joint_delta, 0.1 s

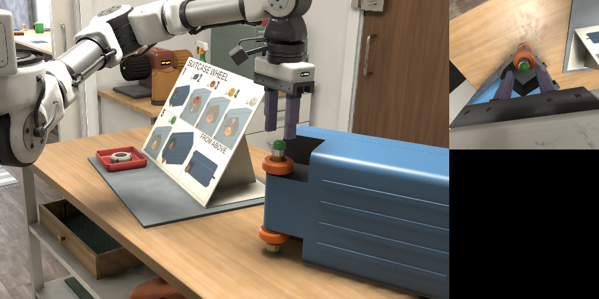R joints -38 105 73 106 71 101 114, 673 -138 248, 0 0 -100, 11 99 0, 45. Torso joints 686. Camera 17 -795 519, 59 74 -32, 78 -62 2

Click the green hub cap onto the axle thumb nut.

R507522476472477524508500
